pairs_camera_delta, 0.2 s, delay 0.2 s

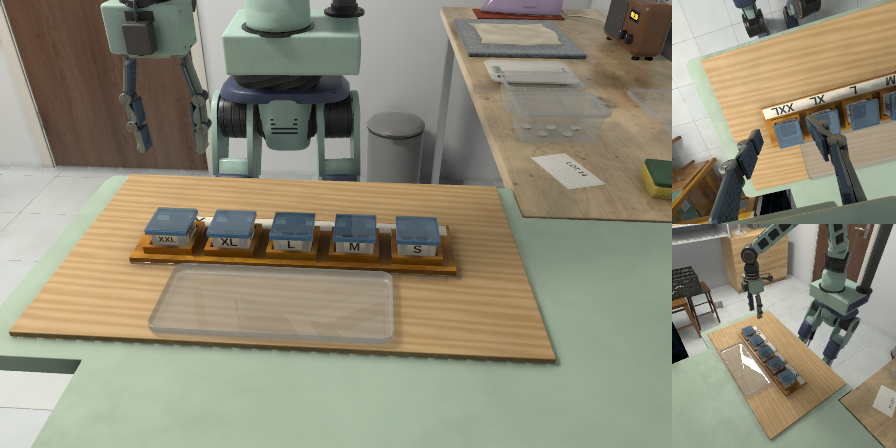R -231 -123 767, 1 84 55, 100 4 -6, 70. Base. Camera 492, 0 -83 -56

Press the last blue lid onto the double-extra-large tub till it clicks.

position x=+0 y=-11 z=+3 rotation rx=+0.9 ry=+0.0 rz=+0.1 | base forward=+0 left=+0 turn_left=+0.0
